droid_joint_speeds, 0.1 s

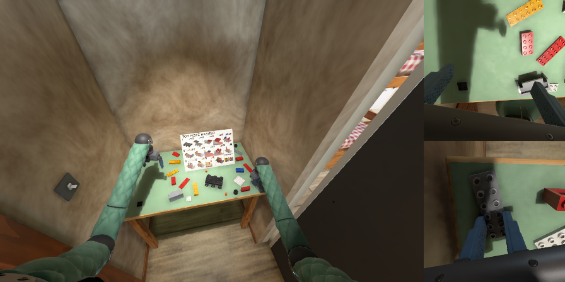R joints 21 11 -14 78 14 -96 159, 793 -246 20, -1 0 -100, -53 85 0, 25. L joints 16 25 1 100 26 -115 4, 716 456 212, 0 0 -100, 0 -100 0, 110. Torso joints 900. Base. Head 6 39. Camera 149 12 920, 77 8 -63, 11 -99 0

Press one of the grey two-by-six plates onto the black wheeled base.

[-0.02, 0.02, -0.02, 0.10, 0.00, 0.00, -0.05, 0.99, 0.00, 0.00, 0.00, 0.00, 0.00, 0.00, 0.00, 0.00, 0.000, 0.000, 0.000, 0.00, 0.00, 0.00]
